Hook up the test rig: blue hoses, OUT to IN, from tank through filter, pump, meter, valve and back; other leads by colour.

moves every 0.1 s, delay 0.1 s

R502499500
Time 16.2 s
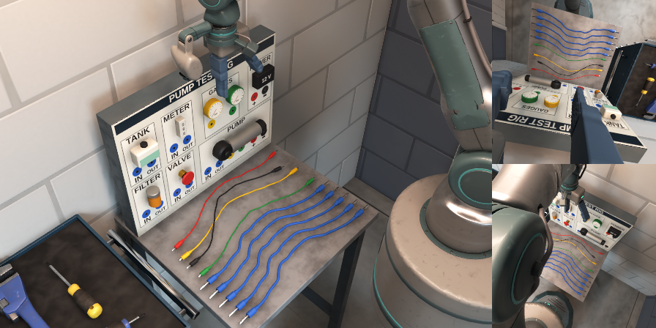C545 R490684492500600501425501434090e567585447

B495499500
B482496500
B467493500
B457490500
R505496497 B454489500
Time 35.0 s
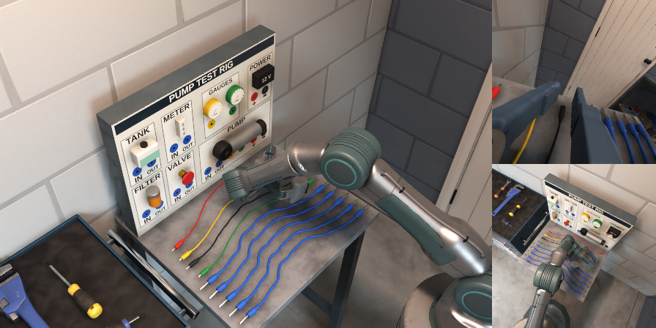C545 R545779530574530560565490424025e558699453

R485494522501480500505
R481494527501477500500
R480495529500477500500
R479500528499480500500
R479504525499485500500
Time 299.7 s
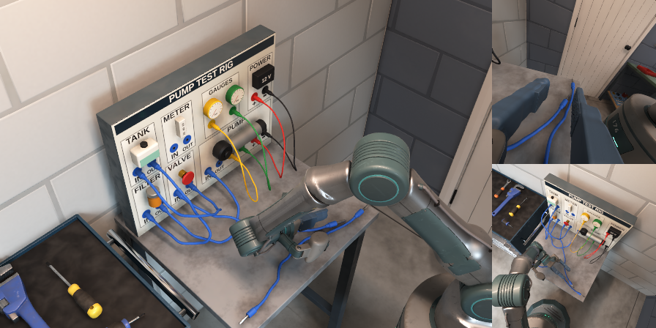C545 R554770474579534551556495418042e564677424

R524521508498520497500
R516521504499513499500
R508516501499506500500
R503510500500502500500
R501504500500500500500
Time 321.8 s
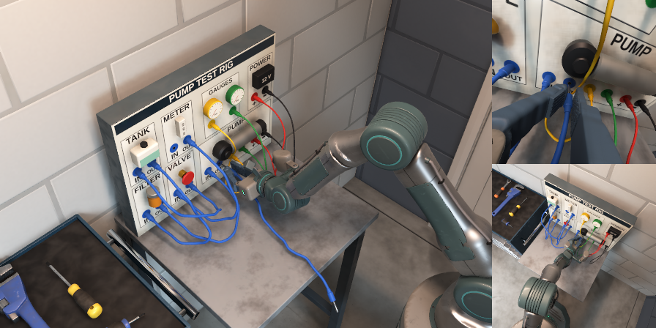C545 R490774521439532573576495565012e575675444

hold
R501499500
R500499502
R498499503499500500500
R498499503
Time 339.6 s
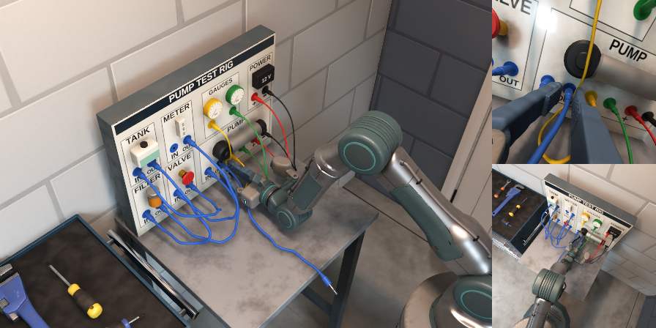C545 R487775524430503571571493570021e567688453

R498499503
hold
hold
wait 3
R501498498
R501498497500500500497
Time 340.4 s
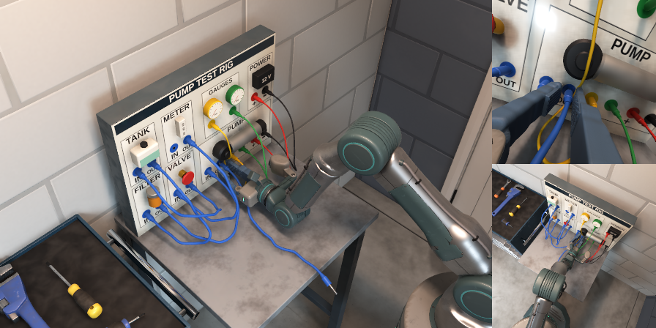C545 R486775525430503571571493570021e567689453

R500498498
R499499499
hold
hold
R500499499500500500482
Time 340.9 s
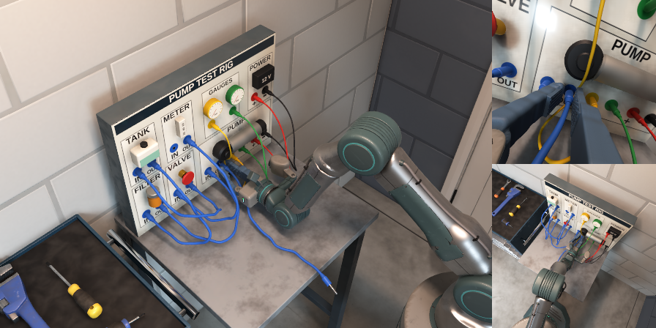C545 R486775525430503571571493570018e567688453

hold
hold
hold
hold
hold
R498499502
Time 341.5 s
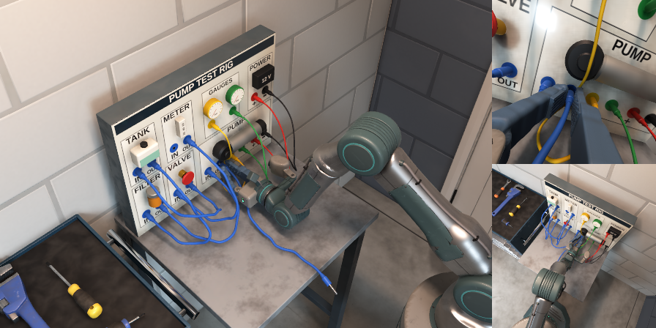C545 R486775524430503571571493570012e567688453

R496498505
R494498508500499501500
R491498510
R489498512
R487498514
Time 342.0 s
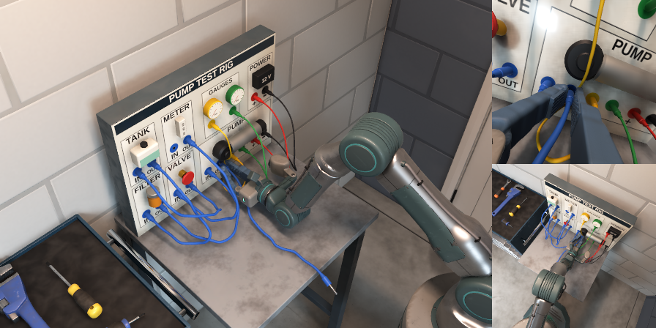C545 R486775525429503571570494571012e567689454

R486498516
R486498516
R486498516500501501500
R486499516
hold
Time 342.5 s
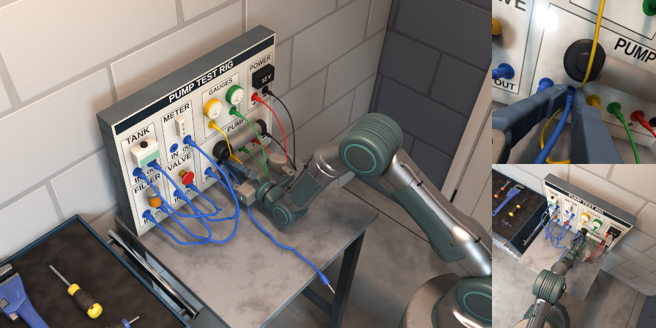C545 R485775526429504571570494571012e566690454

hold
R495498506501501500500
R500498499501501499510
R502498498501501499507
R503498499
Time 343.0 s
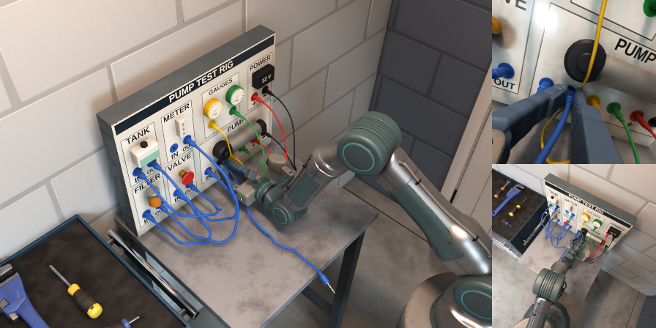C545 R485775526430504571571493570012e567689454

R506497497
R509496492
R516493484499501499500
R522491477498501498504
R530487469494500494500
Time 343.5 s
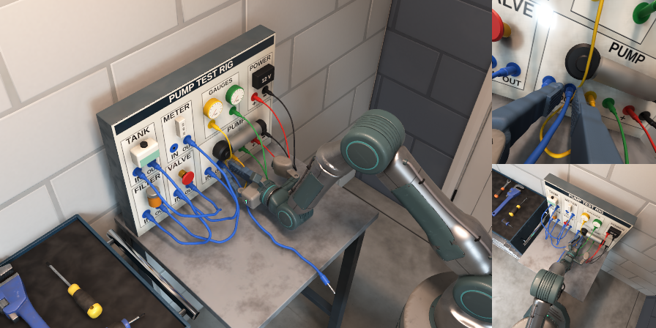C545 R490773521430505572571492570019e568686451

R536487462490501490513
R542490457488501488500
R545496454487501487509
R546498454487500488500
R544497454488499487503
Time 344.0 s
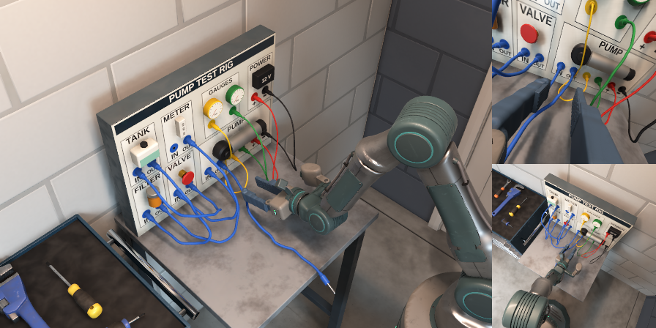C545 R511769499435532569570492571041e585665436

R536497458492495482500
R527496464496489478500
R517496471499485477500
R511496477500483478500
R507496480501482479500
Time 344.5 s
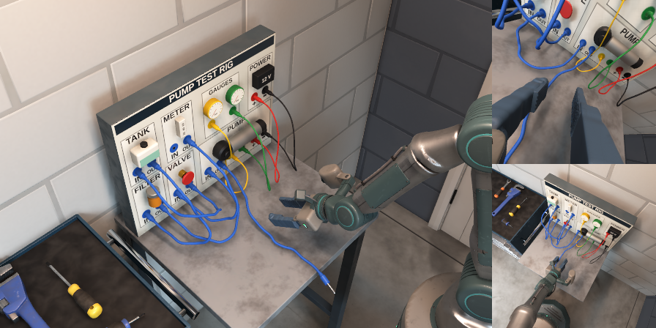C545 R526768480441559555552475582044e608651420

R506495482501481481500
R505495484500483485500
R505496488499486488500
R503497491499489491500
R502498493500492494500
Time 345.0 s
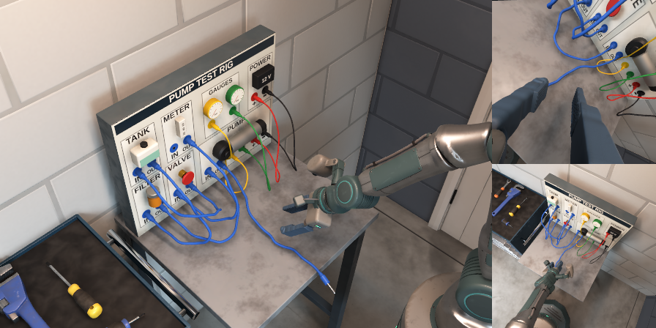C545 R528766472447575539516464592044e619648415

R501498496500495497500
hold
hold
hold
R503500498499498499500
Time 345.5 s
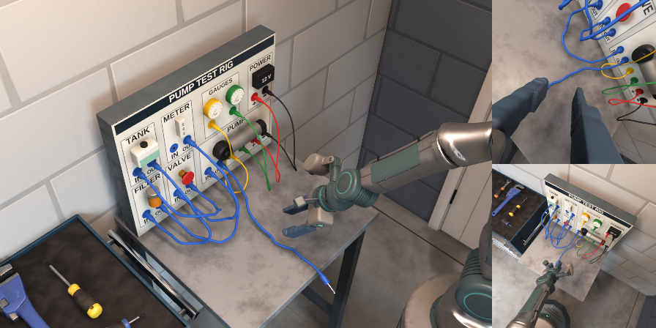C545 R528766470447577535509464593044e620648414

R503500496499495498500
R502501494498491498500
R502502492498488497500
R504502491497487497500
R506503488496484497500
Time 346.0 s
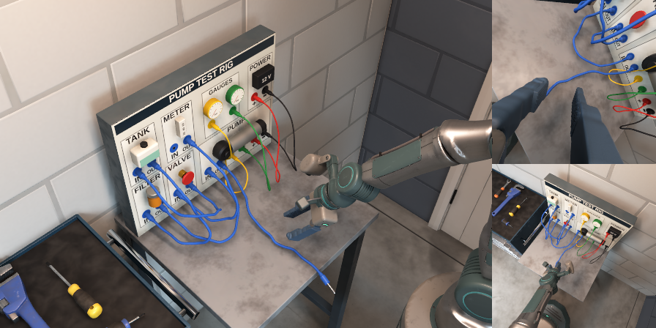C545 R529767467446581523491468594044e620648415

R508504484495479496500
R508505482494475495500
R508505482494474495500
R508505483493474495500
R508505483493474495500
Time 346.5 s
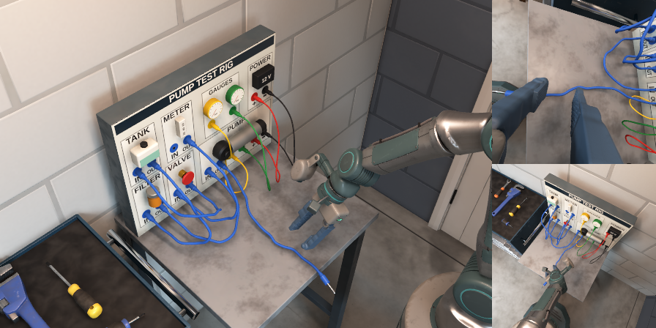C545 R533770459449586494452478585044e619649418

R509505483492474496500
R509504483491475498500
R508503483490476499500
R508503484490476499500
R508503484489476500500
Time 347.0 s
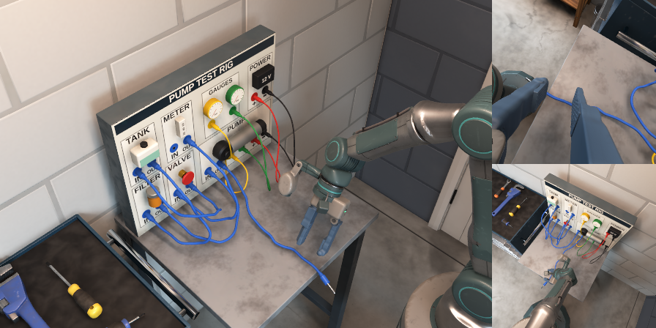C545 R538773449468584456414494551044e608653430

R508502485488476501500
R508502485487477501500
R509502485486477502500
R509502486486478502500
R509502487485479502500
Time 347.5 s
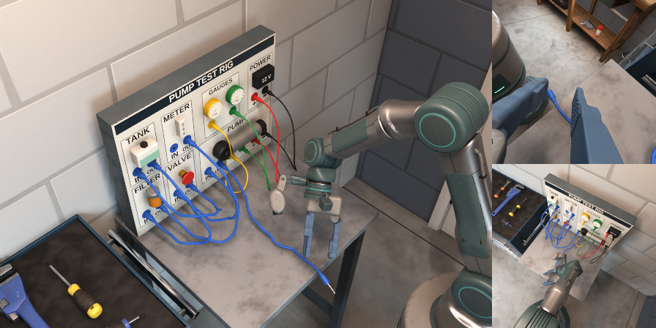C545 R542775442489571430401499514044e598660440

R508501486484479502500
R508501487484479502500
R509502487483480501500
R509504488482481501500
R508507490483483501500
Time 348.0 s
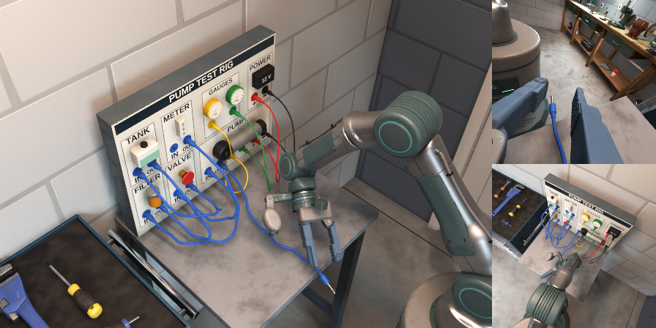C545 R546776436519547414403495476044e583673450

R507511492486487500500
R505512494491491500500
R503510497
R502506499
hold
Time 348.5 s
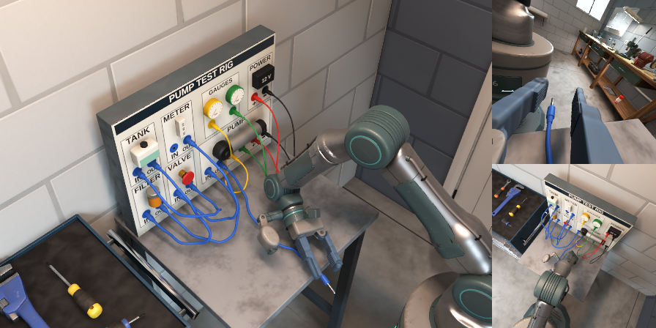C545 R548782433534531412409489461044e571686455

R501500500
hold
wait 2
R505503501504497503485
R508506503509493505480
R509508503511492505500
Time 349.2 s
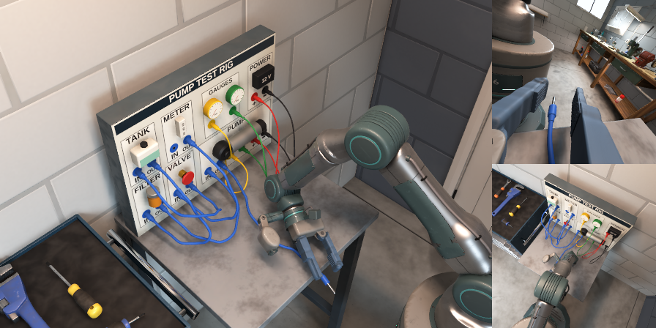C545 R549783433535534413410488459044e571685454

R509510503510493505490
R507511503507495504500
R505510502505496503500
R503510501
R501509500
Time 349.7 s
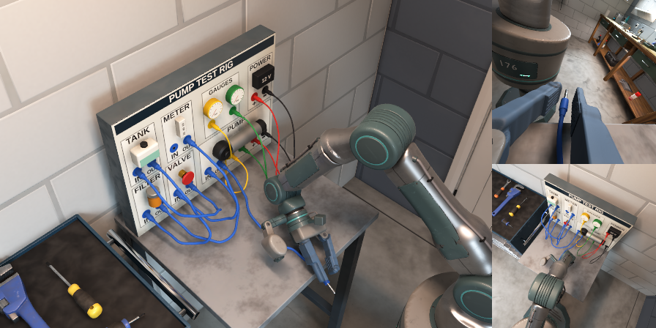C545 R552790435541550424416488447022e571682450

R501507500
R501504500
R501502500
R501500500
hold
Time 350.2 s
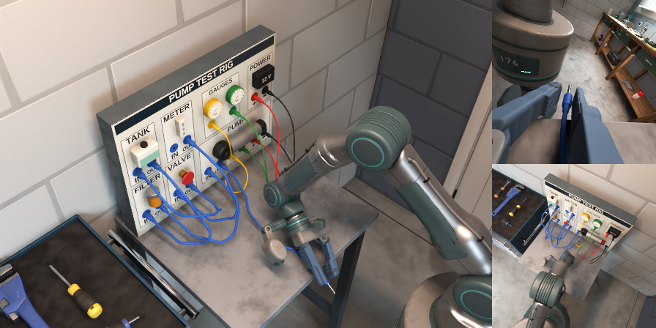C545 R552793435541550424416489447022e570684451

R501499499500500500478
hold
R501499500
hold
hold
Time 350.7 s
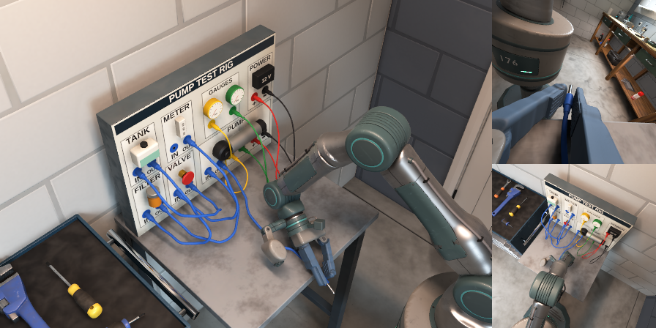C545 R552793435542550424416489447013e570684451

hold
R501494500
R501489500502502500500
R500483500509507501500
R499478501516511501500
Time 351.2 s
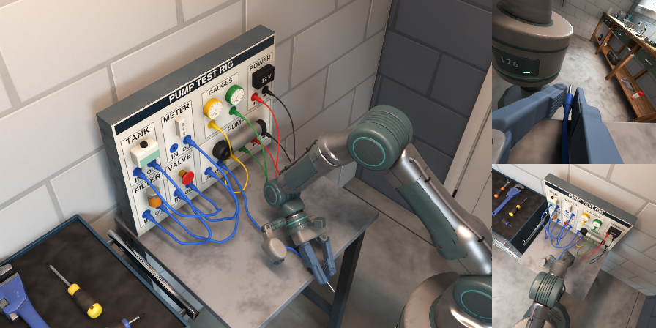C545 R552790435540552424415490449013e574679449

R495477503520514502500
R490480506520516502500
R486483509519518503500
R483484511519519504500
R481484513518519504500
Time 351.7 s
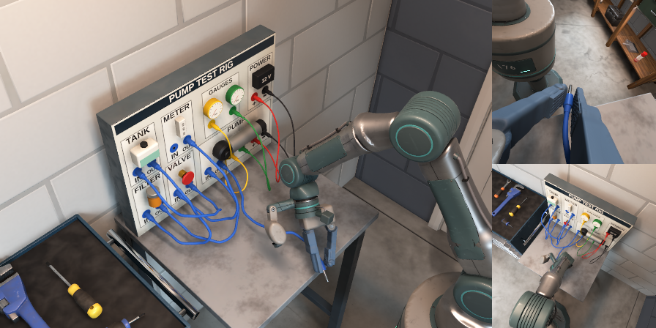C545 R547780438516578440403501475013e592661436

R479484513516520505500
R478485514515521506500
R477484515514522506500
R477483515512523507500
R477483515511523507500
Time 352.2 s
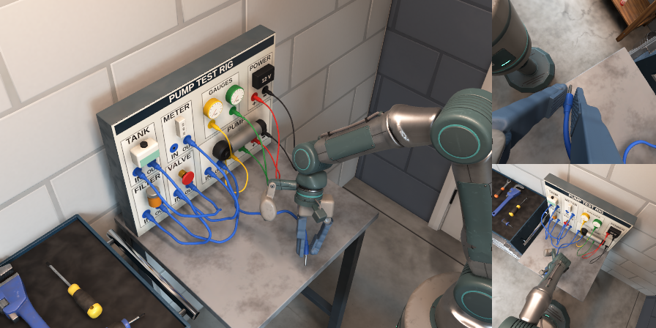C545 R536773445492592461401495510013e602655428

R477483515509524508500
R476483515508524509500
R476482515506524510500
R477481515504524510500
R477481515503523511500
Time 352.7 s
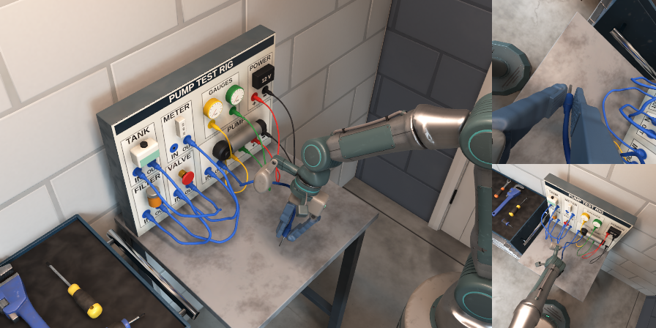C545 R522764453465593486417476550013e611651420

R477482514502523511500
R478482514501522512500
R478481514500522513500
R478480515499522513500
R478480515498521513500
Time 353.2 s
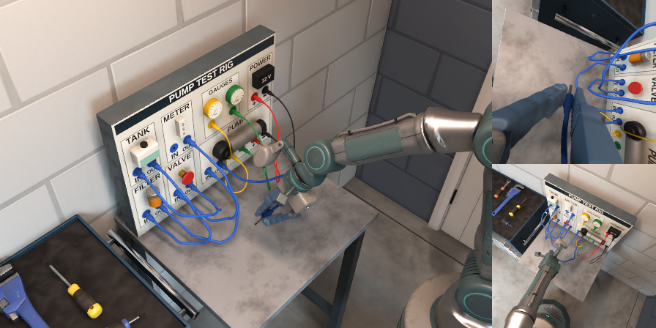C545 R509754461445583508452461578013e614649417

R477480515497520514500
R478480514497520515500
R478480514496520515500
R479481513496519515500
R486486510497513511500
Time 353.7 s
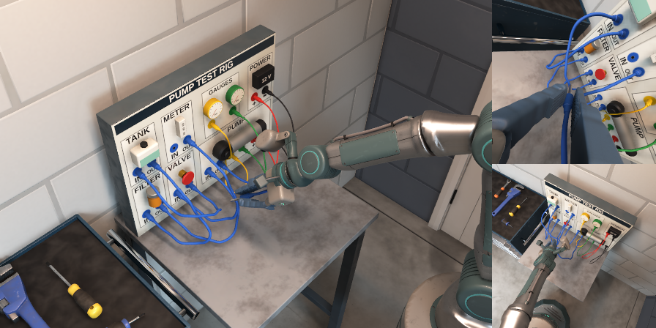C545 R496744470431568527497460591013e613650416

R492490505498507507500
R494492503499504506500
R495493503499504506500
R495494503498504506500
R496494504498504506500
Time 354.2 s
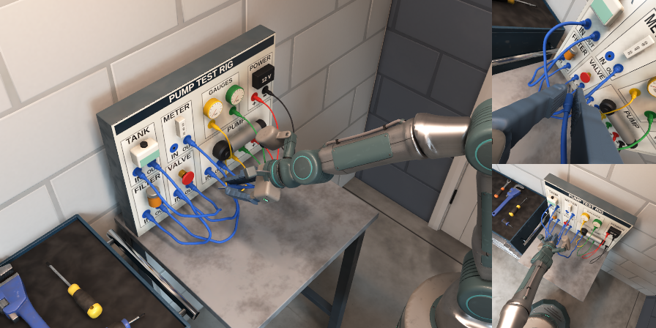C545 R490740473428559536518465592013e610650417

R495494504499504505500
R495493504499505505500
R488488508496509511500
R480483513494514517500
R474482517493516520500
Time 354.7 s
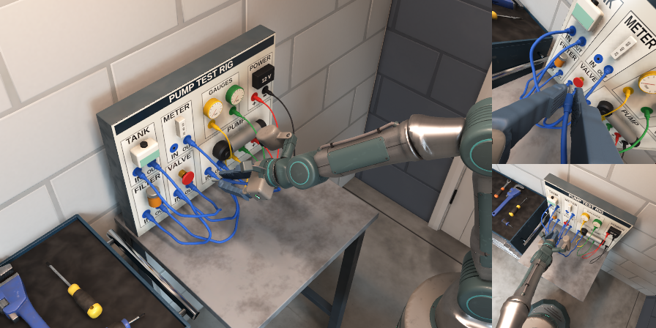C545 R486736476425551542532472591013e607651417

R472484520494517520500
R470492522496518516500
R470501524499518509500
R474505522500513504500
R480504519500507501500
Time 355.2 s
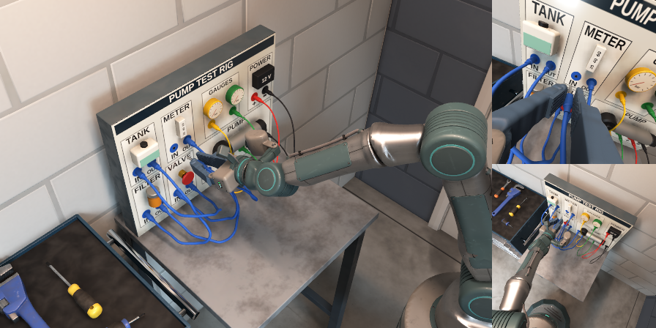C545 R468732489431533564566495575013e587660422

R488501513500503500500
R494499508
hold
R501498501
hold
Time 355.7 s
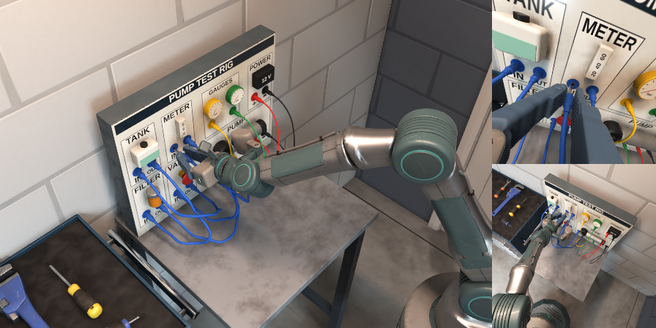C545 R462733494433533567570495572013e583663423

hold
hold
R502498501500501500500
R502498502500503500500
R501499503500503500500
R500499503
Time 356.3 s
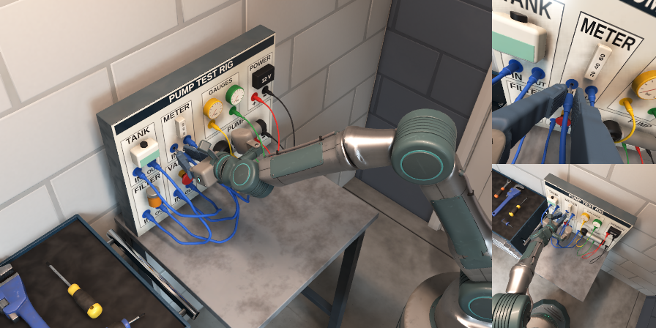C545 R462733495435533568571495570013e582663423

R499498504
R498498504
R498499504
R497498504
R497498504
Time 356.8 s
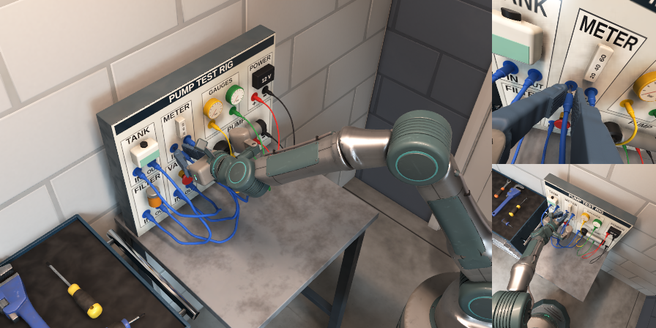C545 R461733496436533569572495569013e581664424

R497498504500500500500
R498498504
R497498504
R495498506
R501499500
